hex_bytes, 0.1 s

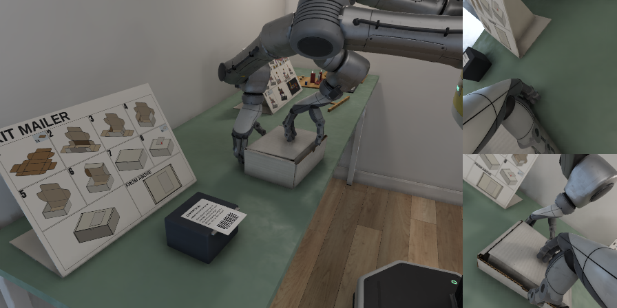R 208 400 899, 5 100 -3, -82 6 56, 64, tips 12 11 134, 25 91 135, 6 91 135, -11 93 131. L 66 458 968, 38 88 27, 61 -46 64, 98, tips 9 6 134, 25 -108 135, 6 -108 135, -11 -109 132. Base. Camera 1282, 0 45 89, 100 0 0

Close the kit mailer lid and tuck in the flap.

80180381E8598027FD6088008008008008008008008008008008008008008008008008008000CB800800800800800800800800800800800800800800800
